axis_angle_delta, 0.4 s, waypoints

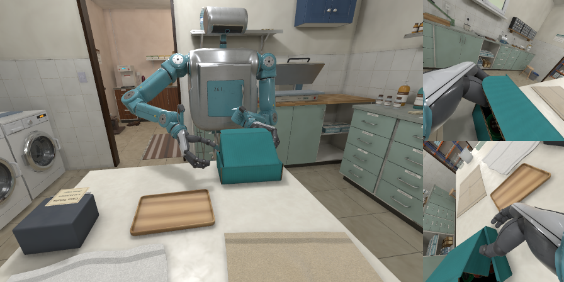R 534 -143 101, 27 92 -28, 77 -38 -52, 61, tips 15 9 124, 21 85 125, 4 85 125. L 492 105 93, 87 -16 -46, -17 -98 0, 0, tips 18 -38 123, 21 -51 125, 4 -52 125. Base. Camera 1155 -210 384, -93 11 -35, 13 99 -2

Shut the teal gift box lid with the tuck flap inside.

right position: 2.5 -0.1 -0.5; rotation: 0.57 0.31 0.77 10.2; gripper: 6.1; thumb: 0.0 0.0 0.0; middle: 0.0 0.0 0.0
left position: 0.0 -0.1 -0.2; rotation: 0.22 0.62 -0.76 0.5; gripper: 0.0; thumb: -0.4 -1.2 -0.4; index: -0.2 1.3 -0.6; middle: 0.0 0.1 -0.1
base: 0.0 0.0 0.0
